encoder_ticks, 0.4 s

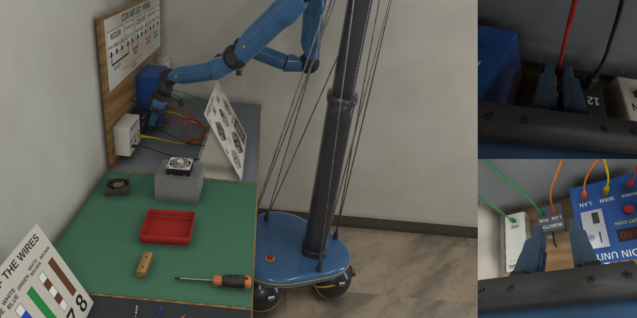R joints -6 -11 117 -2 -63 2, 510 -178 228, 68 4 -73, -6 100 0, 34. L joints -10 34 39 -7 -54 22, 672 131 85, 34 4 -94, -15 99 -1, 11. Torso joints 838. Base. Camera -20 1722 805, 16 -87 -46, -97 -21 6
1982,1922,3378,2029,1335,2075,34,1932,2437,2486,1966,1437,2302,11,838,0,0,2048

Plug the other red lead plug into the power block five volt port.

1982,1920,3381,2029,1335,2075,34,1929,2413,2534,1965,1416,2303,0,837,1,0,2048
